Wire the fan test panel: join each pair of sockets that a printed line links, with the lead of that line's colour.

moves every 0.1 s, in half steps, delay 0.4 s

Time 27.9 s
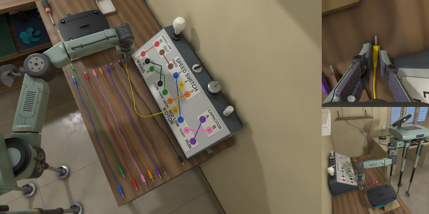C566 R477748429495597523598500521013e402695371

R537408426478502477500
R545414409468502466500
R552422401460502459500e482504502
R556428400457502457500e481514504
R566432397455504454500e491530509
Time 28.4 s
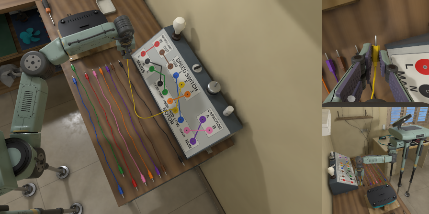C566 R480733423500598520598496521013e402688369

R572442404455504454500e499544512
R581450409455504454500e509556513
R591454412455504452500e518566514
R600464417455502452500e525572511
R606474422457502455500
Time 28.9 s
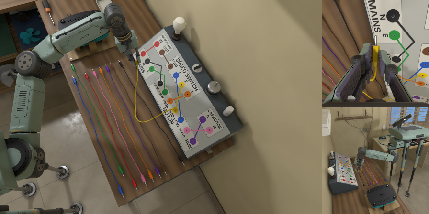C566 R493714400531595491593472524013e398690369

R604492436464502464500
R600508451473502471500
R581530477486500484500
R563544499e543526493
R543548511e529518493
